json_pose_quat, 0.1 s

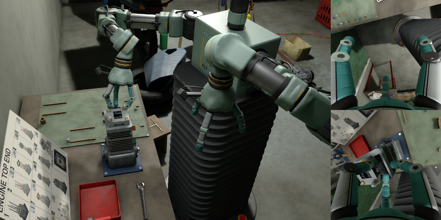R 448 -112 218, 31 22 -92, -91 -22 -36, 35, tips 0 -29 146, 17 10 144, -24 14 146. L 338 302 386, 0 0 -100, 0 -100 0, 142, tips 0 82 147, 71 -41 147, -71 -41 147. Base. Camera 790 778 971, -41 -66 -63, -86 51 3
{"right": {"position": [0.448, -0.112, 0.218], "rotation": [0.186, -0.780, 0.595, -0.058], "gripper": 0.035, "thumb": [0.000, -0.029, 0.146], "index": [0.017, 0.010, 0.144], "middle": [-0.024, 0.014, 0.146]}, "left": {"position": [0.338, 0.302, 0.386], "rotation": [0.001, 1.000, 0.001, 0.000], "gripper": 0.142, "thumb": [0.000, 0.082, 0.147], "index": [0.071, -0.041, 0.147], "middle": [-0.071, -0.041, 0.147]}, "base": [0.000, 0.000, 0.000]}

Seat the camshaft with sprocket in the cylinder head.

{"right": {"position": [0.448, -0.112, 0.216], "rotation": [0.193, -0.780, 0.590, -0.079], "gripper": 0.019, "thumb": [0.000, -0.024, 0.145], "index": [0.018, 0.010, 0.144], "middle": [-0.019, 0.009, 0.145]}, "left": {"position": [0.339, 0.302, 0.386]}}
